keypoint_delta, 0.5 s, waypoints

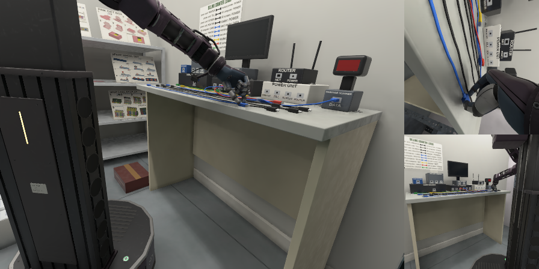R 127 73 586, 37 76 -53, 81 0 58, 4, tips 12 27 103, 13 51 104, 5 36 61, -8 34 55, -18 33 49. Base. Camera 939, 2 31 95, 100 -6 0

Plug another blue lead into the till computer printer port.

R500505498492500495508500507t501495501i499507502m500500501r500500501l501500501 B500500500
